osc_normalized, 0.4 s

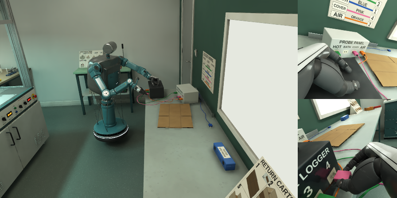R 654 -89 55, 68 44 -59, 55 -84 2, 10, tips 16 29 124, 15 63 126, 7 45 62. L 731 -13 134, 45 -72 -52, -85 -53 -1, 13, tips 17 -27 124, 16 -66 125, 6 -43 74. Base. Camera 1735 -1848 867, -47 79 -39, 87 49 -5

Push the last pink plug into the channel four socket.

[0.003, 0.000, -0.002, 0.000, 0.000, 0.000, 1.00, 0.000, 0.000, 0.000, 0.000, 0.000, 0.000, 0.000, 0.000, 0.000, -0.002, -0.002, -0.003, 0.000, 0.000, 0.000, 1.00, 0.004, -0.042, -0.010, 0.011, 0.046, -0.010, 0.000, -0.001, -0.024, 0.000, 0.000, 0.000]
